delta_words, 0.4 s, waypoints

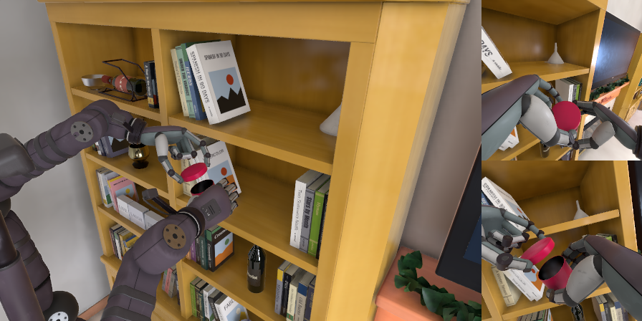R -82 422 674, -14 46 87, 84 -41 36, 53, tips 16 8 140, 21 76 141, 4 76 141, -12 74 136, -27 71 121. L -113 351 676, 57 70 -43, -78 30 -55, 38, tips 15 -6 140, 14 -80 140, 7 -37 65, -10 -36 58, -23 -35 52. Camera 1934, 0 43 90, 100 -1 0

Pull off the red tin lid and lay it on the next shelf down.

R right 73 down 46 near 63 tipaway 2 cw 10 tipleft 13 close 15t500538490i499476494m500487496r501495499l500500500 L right 71 down 67 away 53 tipnear 2 ccw 11 tipleft 8 close 16t502462493i504540487m500500500r500500500l500500500
